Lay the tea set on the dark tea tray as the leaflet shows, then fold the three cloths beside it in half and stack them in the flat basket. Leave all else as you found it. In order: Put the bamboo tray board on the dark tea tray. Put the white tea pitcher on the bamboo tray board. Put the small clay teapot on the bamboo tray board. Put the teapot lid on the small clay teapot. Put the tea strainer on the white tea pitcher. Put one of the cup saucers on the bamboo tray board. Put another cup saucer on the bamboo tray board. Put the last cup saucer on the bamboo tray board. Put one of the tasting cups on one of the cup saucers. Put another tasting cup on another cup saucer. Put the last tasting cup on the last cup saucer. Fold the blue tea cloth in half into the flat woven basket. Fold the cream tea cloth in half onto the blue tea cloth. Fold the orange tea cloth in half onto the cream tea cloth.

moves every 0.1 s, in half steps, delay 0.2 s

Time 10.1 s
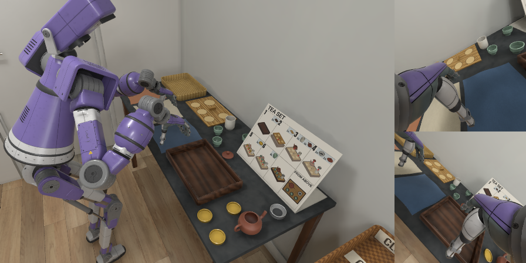C535 R478659465500600500573500568096t515488623i521606624m504606625r487607622e423649397 L462675553500600500427500432096t515512623i521394624m504394625r487393622e380658563

hold
B503500496
B510501486
B519503471
B529504457
B537504445
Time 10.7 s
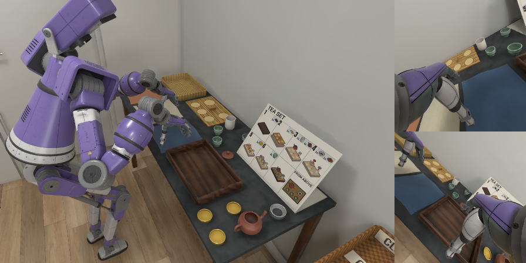C535 R479659463500600500575500566096t515488623i521606624m504606625r487607622e423649397 L465675551500600500425500434096t515512623i521394624m504394625r487393622e382658564

B543504437
B547504432
B549504427
B549504427
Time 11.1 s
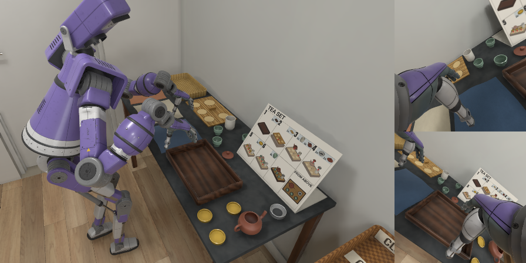C535 R487659454500600500587500550096t515488623i521606624m504606625r487607622e418650400 L491675543500600500413500450096t515512623i521394624m504394625r487393622e413658572

B547504429
B543503436
B537503445
B529503456
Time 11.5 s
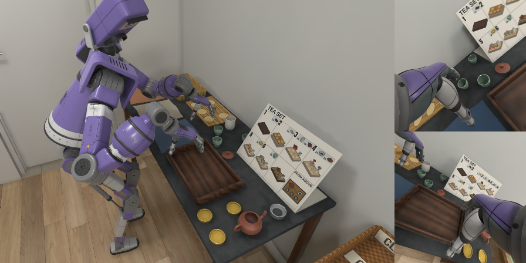C535 R493659442500600500595500530096t515488623i521606624m504606625r487607622e414650404 L515676529500600500405500470096t515512623i521394624m504394625r487393622e445658572

B520502470
B511501484
hold
hold
